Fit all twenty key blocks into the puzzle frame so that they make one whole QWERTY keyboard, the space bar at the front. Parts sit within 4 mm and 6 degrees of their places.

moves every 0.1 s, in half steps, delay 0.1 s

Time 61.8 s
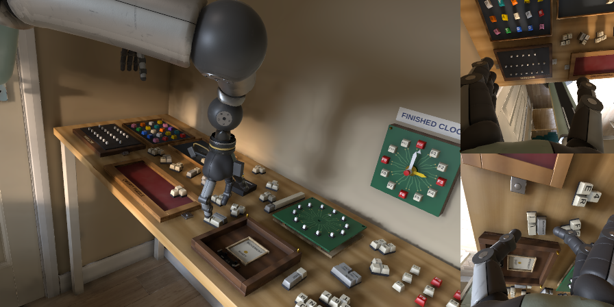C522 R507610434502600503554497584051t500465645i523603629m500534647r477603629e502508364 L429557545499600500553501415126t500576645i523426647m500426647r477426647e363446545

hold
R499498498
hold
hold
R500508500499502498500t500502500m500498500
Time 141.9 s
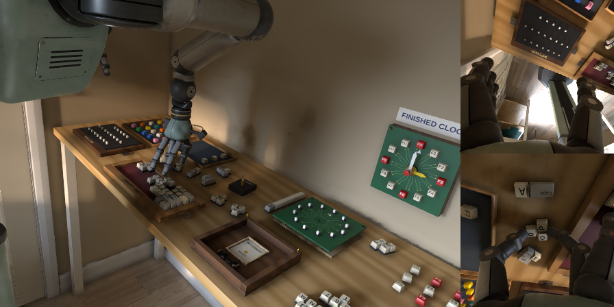C522 R472615501498600497455497411028t500476645i523597634m500522646r477597634e515502456 L392557540499600499587500451126t500576645i523426647m500426647r477426647e336446508

R502464464500510500500i500493505r500493505
R500464439500516500500i500494504r500493504
R503470416500522500500i500494503r500493504e545484463
R505484401500526500500r500493504e550492456 Le505502501
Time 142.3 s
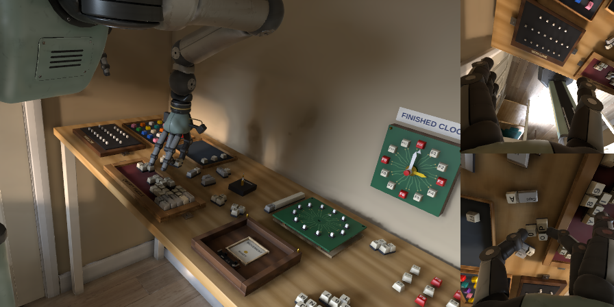C522 R473608494498600497448497415028t500476645i523589640m500522646r477589639e521498451 L392557541499600499587500451126t500576645i523426647m500426647r477426647e336446508

R503494393501530502500i500496502r500493504e548502452
R502502398499528503500i500495503e542512453
R502504415498524501500
R501504441498516501500
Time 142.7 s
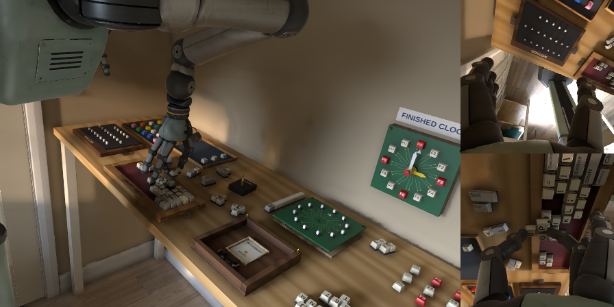C522 R474606472497600498431497427028t500476645i523583643m500522646r477581644e531498441 L393557540499600499587500451126t500576645i523426647m500426647r477426647e336446508

R501504462500510500500
R500504481
hold
hold
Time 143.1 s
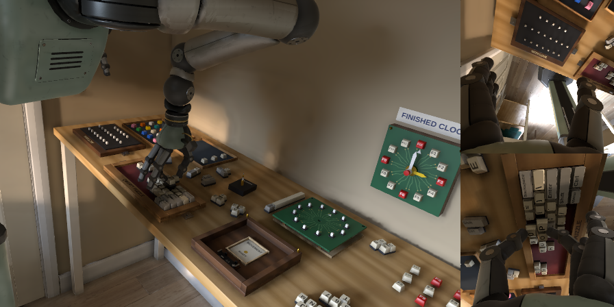C522 R474607463497600498425497434028t500476645i523580645m500522646r477580645e535499437 L393557540499600499587501451126t500576645i523426647m500426647r477426647e336446508

R500498500
hold
hold
R501502497
R501508497499498498500
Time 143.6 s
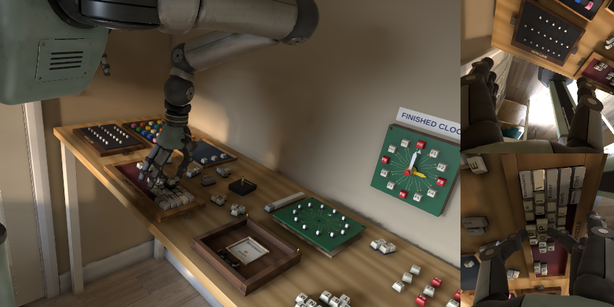C522 R474607463497600498425497434028t500476645i523580645m500522646r477580645e535499437 L393557540499600499587501451126t500576645i523426647m500426647r477426647e336446508

R501514497
R500516500
R499510498
R501504497
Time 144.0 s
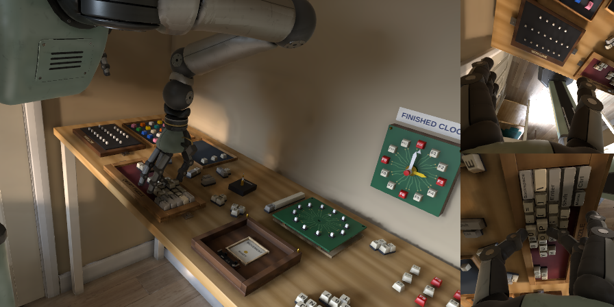C522 R474611464498600498426497433028t500476645i523580645m500522646r477580645e534501438 L393557540499600499587501451126t500576645i523426647m500426647r477426647e336446508

hold
R501500497
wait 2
Rt500504499m500494499
Rt500501500m500499500
